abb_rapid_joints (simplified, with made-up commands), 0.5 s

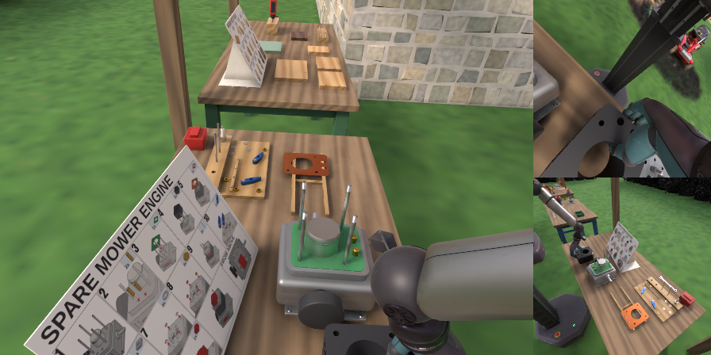R joints -55 69 -46 109 59 61 144, 367 94 100, 22 4 -97, -96 -14 -22, 42, tips 18 22 124, 20 80 125, 3 79 125, -12 76 121, -28 74 109. Torso joints 783. Base. Camera 569 359 628, 4 -81 -59, -100 -6 3
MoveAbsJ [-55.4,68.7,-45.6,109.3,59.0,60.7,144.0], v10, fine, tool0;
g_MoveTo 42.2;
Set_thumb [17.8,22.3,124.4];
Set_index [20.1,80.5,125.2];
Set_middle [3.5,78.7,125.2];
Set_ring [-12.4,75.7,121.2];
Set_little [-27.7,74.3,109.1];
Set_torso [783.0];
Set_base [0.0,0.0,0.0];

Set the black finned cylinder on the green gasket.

MoveAbsJ [-62.6,52.6,-60.8,114.8,45.4,70.8,147.0], v300, fine, tool0;
g_MoveTo 27.5;
Set_thumb [18.6,72.3,98.4];
Set_index [20.1,49.3,117.3];
Set_middle [4.2,60.5,120.1];
Set_ring [-11.8,68.3,119.8];
Set_little [-27.6,74.6,109.1];
Set_torso [784.2];
Set_base [0.0,-0.2,0.0];
